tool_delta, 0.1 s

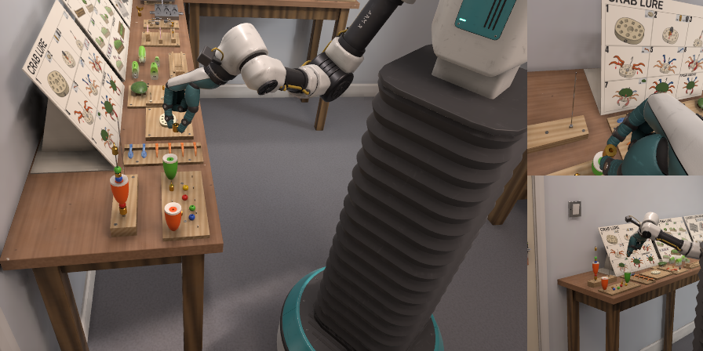R -135 521 804, -17 94 -30, -88 -1 48, 3, tips 15 34 124, 16 59 126, 6 44 68, -10 41 60, -21 40 55. Base. Camera 691, 6 62 78, 100 -10 0

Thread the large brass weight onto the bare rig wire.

R538537483507500482497t501505499i501495499m500500500r500500500l500500500 B500500500
